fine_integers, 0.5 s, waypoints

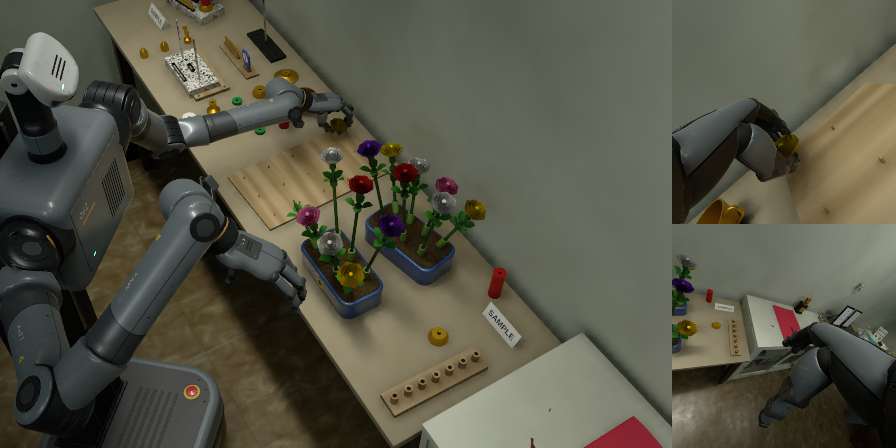R 500 -176 1260, 0 0 -100, 100 0 0, 96, tips 17 -13 122, 29 106 123, 6 107 125, -18 107 121. L 458 727 812, 26 18 -95, -80 -52 -31, 33, tips 16 -25 123, 26 -74 125, 6 -75 124, -13 -40 59. Base. Camera 758 -931 2333, -12 64 -76, 98 19 1
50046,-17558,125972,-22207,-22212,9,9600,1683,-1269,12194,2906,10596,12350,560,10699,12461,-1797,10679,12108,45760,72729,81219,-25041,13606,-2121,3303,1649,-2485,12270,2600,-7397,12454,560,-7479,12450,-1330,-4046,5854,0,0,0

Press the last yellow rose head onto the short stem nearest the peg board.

50014,-17578,125986,-22207,-22213,3,9600,1682,-1267,12195,2905,10594,12350,560,10697,12462,-1797,10676,12109,46660,70427,89112,-22427,16665,-3112,1664,1949,-4785,11570,2500,-5997,12154,560,-6079,12050,-1342,-4340,5594,3,0,-4
